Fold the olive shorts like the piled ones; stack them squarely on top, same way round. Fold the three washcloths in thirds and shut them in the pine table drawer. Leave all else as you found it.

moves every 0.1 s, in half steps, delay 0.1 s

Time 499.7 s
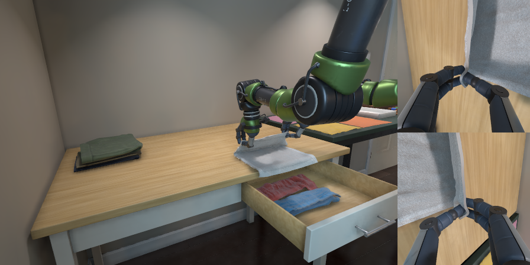C516 R600577495464578552469438572000t500495642i512506644m488507645e663521405 L546577471487578562531562428000t500505641i512493644m488493644e570522364

R516526465515500506500 L517524463515500506500
R515528467515500506500 L514528464513500506500
R512530470513500506500 L513532468511500505500
R512532472511500505500 L512534472511500505500
R511532476510500503500 L510532478509502505500
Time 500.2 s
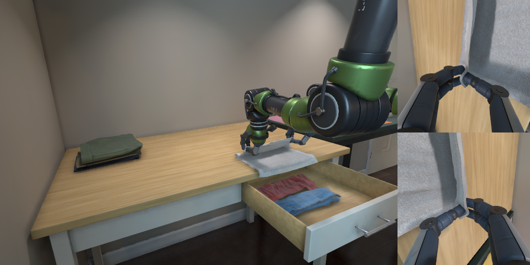C516 R603582489462571559472430566000t500496642i512506644m488507645e668524396 L548582464484571568529569434000t500505641i512493644m488493644e573524353

R510528480508500502500 L508530479507502504500
R508524486506500502500 L506522485506500502500
R505518489 L506516487504500501500
L504510493
hold
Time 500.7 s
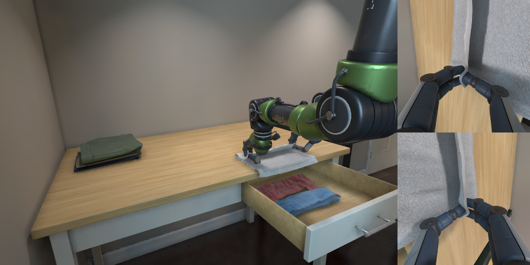C516 R604587486461568562473427563000t500496642i512506644m488507645e671524392 L550587461483568571527573437000t500505641i512493644m488493644e574525349

hold
hold
L501498498
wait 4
L500496500t500483491
R500496500t500511494i500491496m500489495 L499496502t500489495i500509496m500509496
R499494502t500497500i500502500m500501499 L499494504t500502501i500498500m500498500
